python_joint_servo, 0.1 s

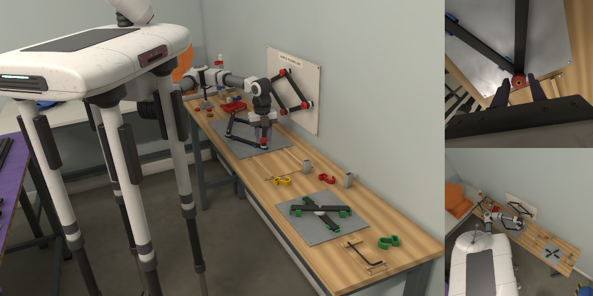R joints -3 90 88 121 89 91 -149, 460 -351 51, -1 -1 -100, 52 -86 1, 38. Torso joints 560. Base. Camera -803 -767 723, 80 38 -47, 39 -92 -9
arm.servo_j([-0.054, 1.572, 1.534, 2.119, 1.551, 1.590, -2.609])
arm.gripper.move(0.038)
torso.move(0.560)
base.move(0.000, 0.000, 0.000)

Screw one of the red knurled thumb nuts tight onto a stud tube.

arm.servo_j([-0.054, 1.572, 1.535, 2.119, 1.551, 1.590, -2.611])
arm.gripper.move(0.000)
